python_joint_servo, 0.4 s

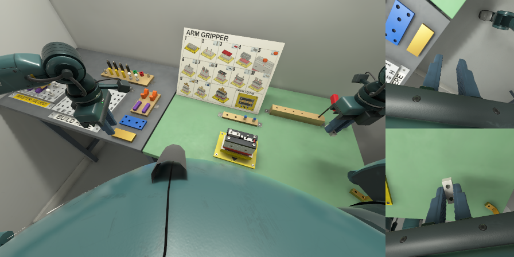R joints 44 96 -57 108 -90 76 21, 335 -491 155, 0 -1 -100, -12 -99 1, 13. L joints 91 54 -97 118 -92 85 -26, 399 211 182, 0 0 -100, -100 -1 0, 24. Torso joints 493. Base. Head -6 55. Camera 101 -8 560, 57 -6 -82, -11 -99 0
right.servo_j([0.763, 1.675, -1.001, 1.891, -1.579, 1.324, 0.361])
right.gripper.move(0.013)
left.servo_j([1.587, 0.944, -1.686, 2.052, -1.611, 1.480, -0.455])
left.gripper.move(0.024)
torso.move(0.493)
base.move(0.000, 0.000, 0.000)
head.move(-0.108, 0.958)

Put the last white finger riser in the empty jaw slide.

right.servo_j([0.785, 1.475, -0.929, 2.130, -1.709, 1.486, 0.148])
right.gripper.move(0.000)
left.servo_j([1.587, 0.945, -1.686, 2.053, -1.611, 1.479, -0.455])
head.move(-0.108, 0.957)
